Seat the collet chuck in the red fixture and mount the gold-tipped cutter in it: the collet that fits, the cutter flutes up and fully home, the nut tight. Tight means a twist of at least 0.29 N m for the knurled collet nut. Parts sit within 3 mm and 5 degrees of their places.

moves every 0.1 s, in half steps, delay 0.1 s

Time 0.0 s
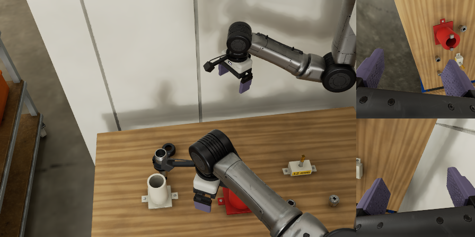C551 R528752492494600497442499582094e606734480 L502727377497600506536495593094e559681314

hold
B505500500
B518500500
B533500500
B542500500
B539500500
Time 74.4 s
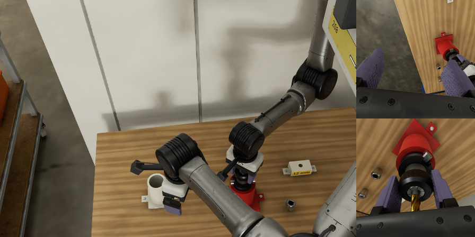C551 R529774415500600500419500559049e588733472 L484727375497600506536495593094e541681313

R502500500500504500517
hold
hold
R500500500
hold
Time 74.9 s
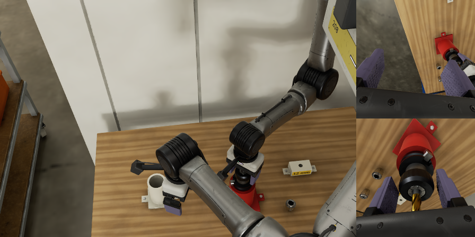C551 R529774415500600500420500560066e588733471 L485727375497600506536495593094e542681313

R498482500
R500454500
R500434498e492498497
R500428500498500500500e482498504
R500436504493500507500e501500506
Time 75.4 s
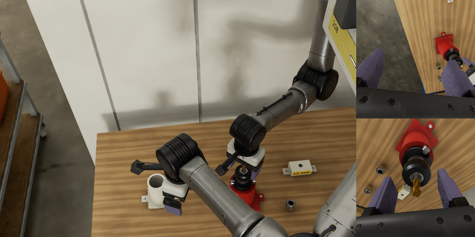C551 R529760415499600499420500560066e587733471 L484727375497600506536495593094e542681313

R507448507483500514500e537502507
R517464514476500518500e567504512
R521472526474500521500e584502522
R525480534472500523500e595496529
R528484536472500523500e602490532
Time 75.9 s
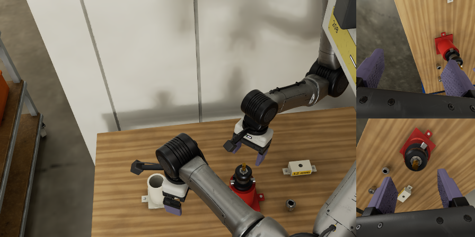C551 R533752420484597480420499560066e603733475 L484727375497600506536495593094e542681313

R530488535472500523500e602484534
R527490534472500525500e600478537
R525492532474500523500e593474529
R523494526480500518500e578474515
R514496517487500511500e551480505
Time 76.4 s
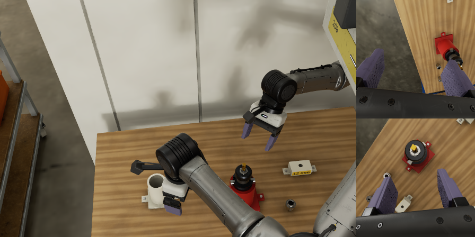C551 R540749429465584458420498560066e627727482 L485727375497600506536495593094e542681313

hold
hold
hold
hold
hold
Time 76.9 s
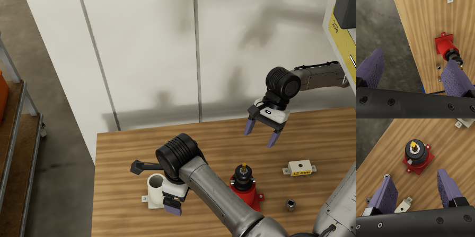C551 R540749429465583457420497560066e630726482 L485727375497600506536495593094e542681313

hold
hold
hold
hold
hold
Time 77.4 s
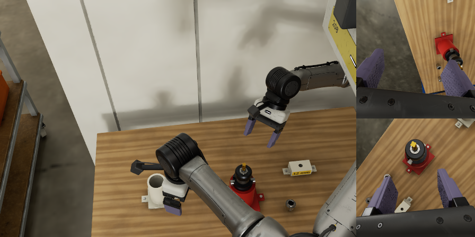C551 R540749429465583457420498560066e630726482 L485727375497600506536495593094e542681313

done
